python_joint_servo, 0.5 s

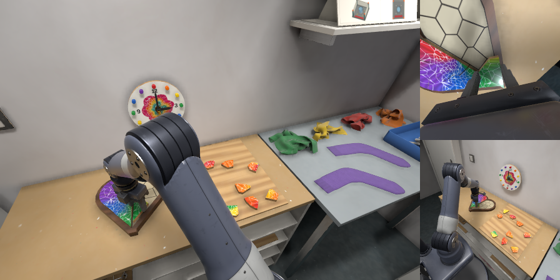R joints -30 45 79 0 57 72, 492 248 70, 0 -1 -100, -67 -74 1, 48. Torso joints 472. Base. Camera 22 126 709, 73 -26 -63, -34 -94 0
arm.servo_j([-0.523, 0.787, 1.375, -0.009, 0.987, 1.259])
arm.gripper.move(0.048)
torso.move(0.472)
base.move(0.000, 0.000, 0.000)

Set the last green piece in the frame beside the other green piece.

arm.servo_j([-0.543, 0.807, 1.354, -0.004, 0.984, 1.263])
arm.gripper.move(0.039)
